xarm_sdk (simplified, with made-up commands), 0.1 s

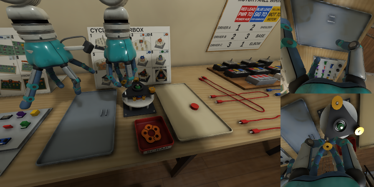R 432 -9 132, 1 0 -100, -90 -44 -1, 19, tips 0 -16 123, 17 0 123, 0 17 122, -15 0 123. L 428 156 131, 0 1 -100, -57 -82 -1, 62, tips 0 37 123, 96 0 108, 0 -38 123, -95 0 110. Base. Head -10 38. Camera 162 -15 291, 77 -14 -62, -18 -98 0
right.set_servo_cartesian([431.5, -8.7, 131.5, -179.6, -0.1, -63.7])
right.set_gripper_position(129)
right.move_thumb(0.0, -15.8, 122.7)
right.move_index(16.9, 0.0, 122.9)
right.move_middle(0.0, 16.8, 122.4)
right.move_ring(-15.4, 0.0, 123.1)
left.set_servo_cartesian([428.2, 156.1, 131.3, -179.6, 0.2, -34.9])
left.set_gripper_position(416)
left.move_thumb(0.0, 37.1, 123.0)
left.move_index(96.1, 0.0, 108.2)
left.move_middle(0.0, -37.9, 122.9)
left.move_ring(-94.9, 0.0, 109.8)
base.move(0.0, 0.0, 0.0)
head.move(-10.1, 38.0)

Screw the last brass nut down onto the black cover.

right.set_servo_cartesian([431.5, -8.4, 128.1, -179.6, -0.1, -56.7])
right.set_gripper_position(29)
right.move_thumb(0.0, -3.0, 116.1)
right.move_index(-3.1, 3.0, 111.9)
right.move_middle(0.0, 0.6, 114.3)
right.move_ring(5.5, 3.0, 111.1)
left.set_gripper_position(415)
left.move_thumb(0.0, 37.3, 123.0)
left.move_index(96.2, 0.0, 108.1)
left.move_middle(0.0, -37.5, 122.9)
left.move_ring(-96.7, 0.0, 108.0)
